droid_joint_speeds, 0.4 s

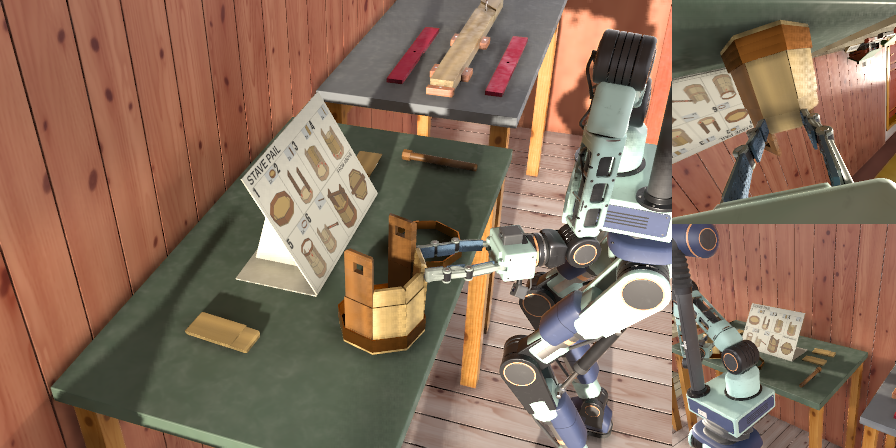R joints -90 50 -4 127 57 -85 -1, 292 495 956, 86 51 0, -51 86 1, 57. Torso joints 321. Base. Camera -4 1640 1856, 32 -76 -57, -93 -37 -3

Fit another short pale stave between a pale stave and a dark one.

[0.04, 0.05, 0.01, -0.04, -0.03, 0.07, 0.01, 0.66, 0.000, 0.000, 0.000, 0.000]
